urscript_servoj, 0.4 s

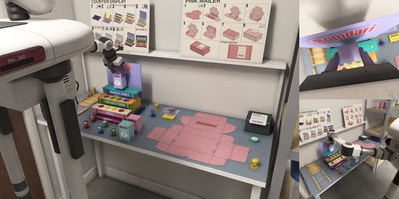R joints -60 104 94 80 84 65 159, 892 201 247, 44 0 -90, 0 -100 0, 59. Torso joints 679. Base. Camera -312 -653 737, 80 43 -41, 46 -89 -4
servoj([-1.0539, 1.8203, 1.6342, 1.3972, 1.4730, 1.1289, 2.7677])
rq_move(118)
set_torso([0.679])
set_base([0.000, 0.000, 0.0000])

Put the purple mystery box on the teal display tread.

servoj([-1.0474, 1.8142, 1.6407, 1.3929, 1.4817, 1.1217, 2.7658])
rq_move(124)
